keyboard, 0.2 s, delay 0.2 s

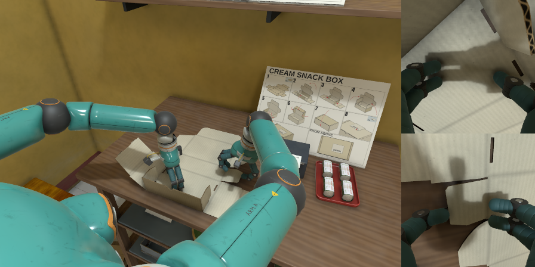R 92 650 643, -25 96 12, -87 -28 42, 46, tips 0 -31 132, 12 32 130, -12 32 130. L -122 661 632, 0 100 0, -40 0 92, 66, tips 0 42 142, 12 -42 143, -12 -42 143. Base. Camera 676, -2 59 80, 100 4 0

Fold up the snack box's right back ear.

R> f3 z2 thumb 0 -1 -1 L> z10
